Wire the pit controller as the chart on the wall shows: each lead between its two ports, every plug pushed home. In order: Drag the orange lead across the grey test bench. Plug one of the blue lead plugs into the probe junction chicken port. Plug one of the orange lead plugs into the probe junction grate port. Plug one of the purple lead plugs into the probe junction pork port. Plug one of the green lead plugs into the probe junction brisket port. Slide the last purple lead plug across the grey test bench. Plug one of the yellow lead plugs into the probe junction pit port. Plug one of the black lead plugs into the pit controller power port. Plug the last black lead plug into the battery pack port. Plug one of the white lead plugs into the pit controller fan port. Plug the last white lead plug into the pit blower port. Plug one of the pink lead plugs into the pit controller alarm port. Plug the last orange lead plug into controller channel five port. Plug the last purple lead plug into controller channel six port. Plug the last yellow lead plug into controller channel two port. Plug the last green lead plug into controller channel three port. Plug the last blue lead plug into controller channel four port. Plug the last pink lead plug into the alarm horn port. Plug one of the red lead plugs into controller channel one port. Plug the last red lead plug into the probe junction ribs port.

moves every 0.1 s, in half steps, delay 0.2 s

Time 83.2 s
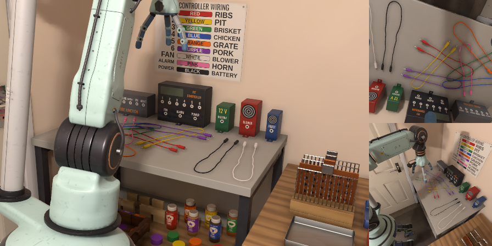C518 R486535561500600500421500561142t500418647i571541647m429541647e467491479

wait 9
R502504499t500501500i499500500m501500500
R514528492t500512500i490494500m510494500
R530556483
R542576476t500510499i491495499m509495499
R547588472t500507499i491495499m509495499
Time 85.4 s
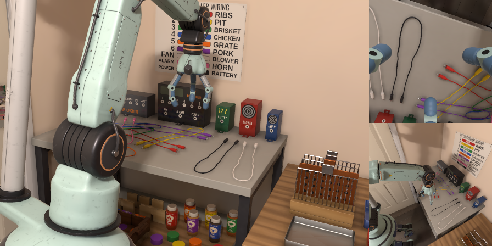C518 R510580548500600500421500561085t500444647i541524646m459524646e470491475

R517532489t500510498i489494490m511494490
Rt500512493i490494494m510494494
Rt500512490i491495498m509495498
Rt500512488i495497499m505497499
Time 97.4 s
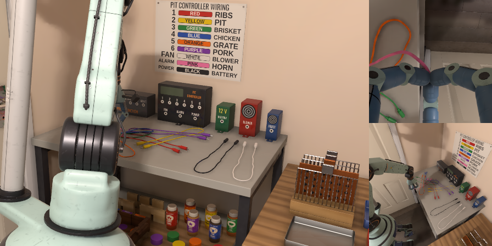C518 R445603559499600502421500439000t500491634i506504634m495503634e459493486

R497434540506500504500m513492489
R498436544506500504500
R495438547506500504500
R494442550503500503500
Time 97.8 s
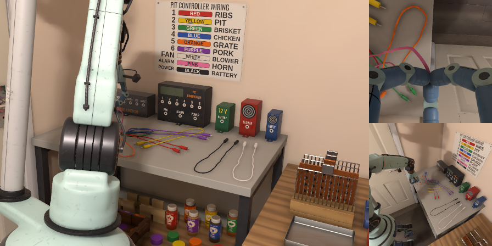C518 R444587566496600506421500439000t500491634i506504634m495503634e460492484

R495444552503500503500
R496446554503500503500
R497446555503500503500
R494450559
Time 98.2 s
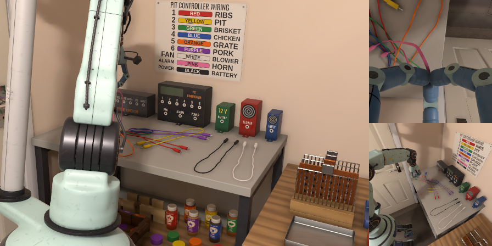C518 R443574577493599509421500439000t500491634i506504634m495503634e459494488

R494454561503500501500
R494458559
R495462558
R496472549
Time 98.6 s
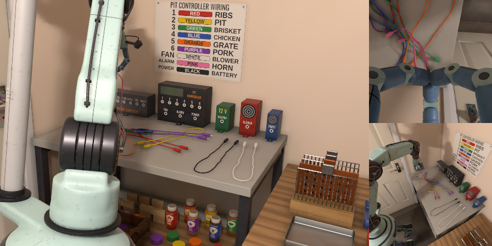C518 R441563590492599510421500439000t500491634i506504634m495503634e457499498

R497482536
R497490519
hold
hold
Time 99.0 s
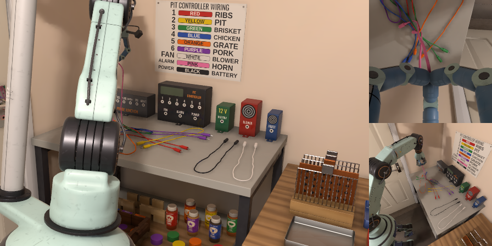C518 R441556600492599510421500439000t500491634i506504634m495503634e455507509

R502500499
hold
hold
hold
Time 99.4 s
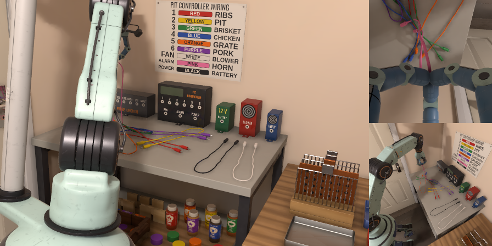C518 R440556601492599511421500439000t500491634i506504634m495503634e455508509

R497482493503500501500
R494466485503500503500
R495454483507500506500
R496448484509500507500
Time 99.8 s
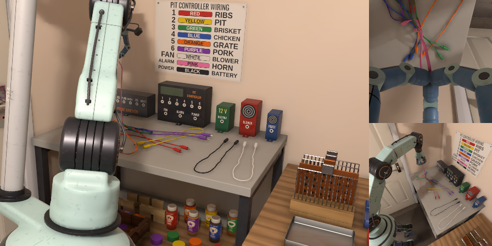C518 R440553600491599512421500439000t500491634i506504634m495503634e455507508

R498446486510500509500
R499444487512500508500
R501444487513500510500
R500444489513500510500
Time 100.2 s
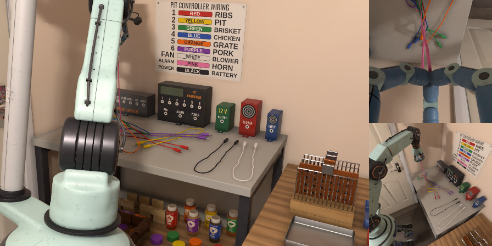C518 R439542597486597519421500439000t500491634i506504634m495503634e456502502

R501444491510498509500
R501444493510498509500
R502452495507500506500
R504462494503500503500
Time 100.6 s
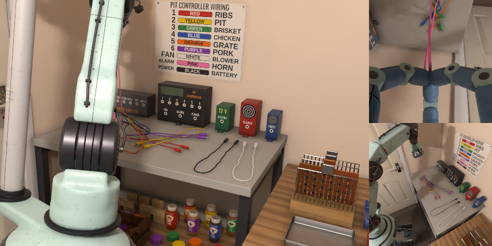C518 R439529595479594527421500438000t500491634i506504634m495503634e458498496

R501478497
hold
hold
hold
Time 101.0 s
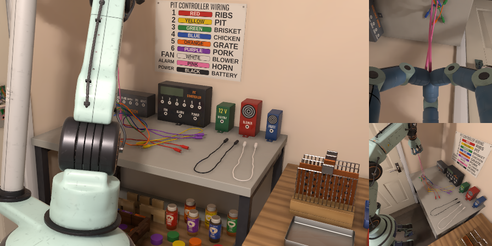C518 R439523594477593530421500438000t500491634i506504634m495503634e458498496

hold
hold
hold
hold
